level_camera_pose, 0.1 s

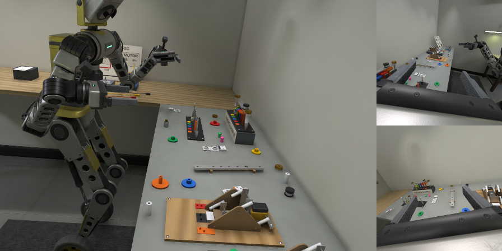R -159 252 832, 93 7 37, 37 4 -93, 110. L -81 227 1389, 27 7 -96, -95 14 -26, 110. Base. Camera 535, 4 37 93, 99 -10 0
R460563458593507537537504407110 L480557597527507404405514474110 B500500500

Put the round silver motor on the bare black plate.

L480557597527507404405514474070
